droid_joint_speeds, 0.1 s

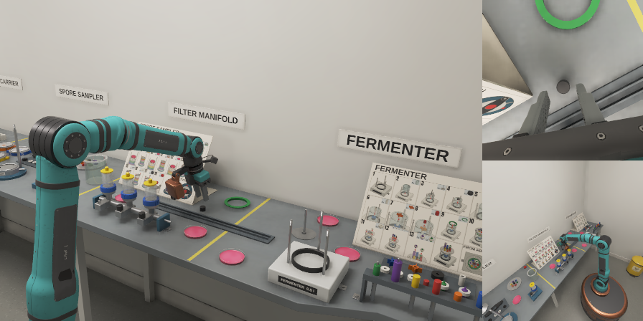R joints -18 4 106 -5 56 -162, 707 195 66, 26 1 -97, 3 -100 0, 40. Base. Camera -167 -1050 745, 62 72 -33, 76 -64 3

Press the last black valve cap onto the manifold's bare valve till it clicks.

[0.00, 0.01, 0.00, 0.00, -0.01, 0.00, 0.64, 0.000, 0.000, 0.00]
